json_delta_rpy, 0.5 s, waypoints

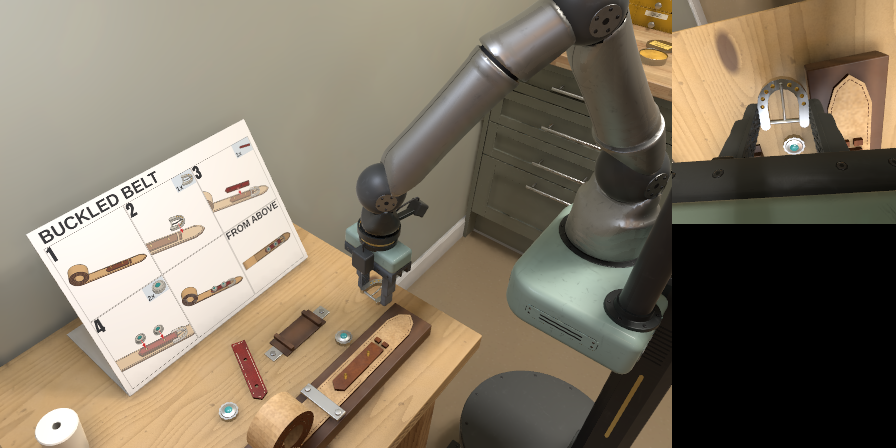R 293 386 64, 0 0 -100, -99 11 0, 45. Camera -111 954 818, 50 -57 -66, -75 -66 0

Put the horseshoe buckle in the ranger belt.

{"arm": {"position": {"x": -62.8, "y": 58.9, "z": 4.9}, "rotation": {"roll": -0.1, "pitch": -0.1, "yaw": 5.8}, "grip": 0.32}}
